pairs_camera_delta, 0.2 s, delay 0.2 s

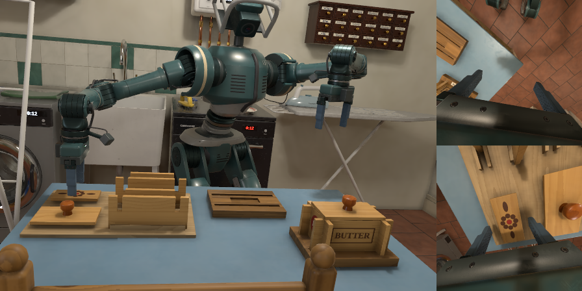R -375 102 929, -9 96 26, 15 28 -95, 78. L 355 -67 1103, -8 96 26, 82 -9 57, 110. Base. Camera 424, 8 -96 -26

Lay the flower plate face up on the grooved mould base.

R: position x=-1 y=+17 z=+5 rotation rx=-1.6 ry=-0.4 rz=+1.1 grip=-12 | base forward=+0 left=+0 turn_left=+0.0
